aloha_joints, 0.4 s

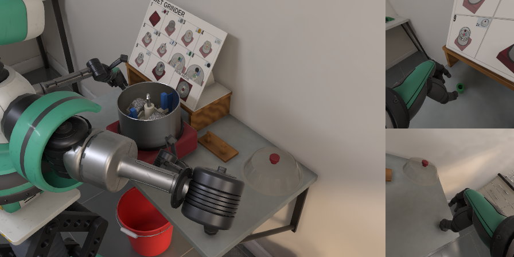R joints 97 79 -140 135 12 -80 135, 344 -342 124, 17 -2 -98, 62 -77 13, 24, tips 15 20 124, 15 75 125, 6 43 74, -10 40 66, -22 39 60. L joints 29 26 -28 76 3 -57 86, 626 269 78, 33 -28 -90, -64 -77 0, 27, tips 15 -18 125, 15 -76 125, 6 -43 74, -10 -40 66, -21 -39 59. Torso joints 320. Base. Camera -285 -747 1050, 60 45 -67, 60 -80 0
[0.510, 0.454, -0.491, 1.322, 0.059, -0.987, 1.498, 0.28, 0.015, -0.018, 0.125, 0.015, -0.076, 0.125, 0.006, -0.043, 0.074, -0.010, -0.040, 0.066, -0.021, -0.039, 0.059, 1.700, 1.383, -2.445, 2.360, 0.208, -1.400, 2.350, 0.25, 0.015, 0.020, 0.124, 0.015, 0.075, 0.125, 0.006, 0.043, 0.074, -0.010, 0.040, 0.066, -0.022, 0.039, 0.060, 0.320, 0.000, 0.000, 0.000]

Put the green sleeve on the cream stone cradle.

[0.510, 0.453, -0.491, 1.320, 0.058, -0.986, 1.498, 0.28, 0.015, -0.018, 0.125, 0.015, -0.076, 0.125, 0.006, -0.043, 0.074, -0.010, -0.040, 0.067, -0.021, -0.039, 0.059, 1.674, 1.478, -2.445, 2.345, 0.120, -1.320, 2.304, 0.25, 0.015, 0.020, 0.124, 0.015, 0.075, 0.125, 0.006, 0.043, 0.074, -0.010, 0.040, 0.066, -0.021, 0.039, 0.059, 0.320, 0.000, 0.000, 0.000]
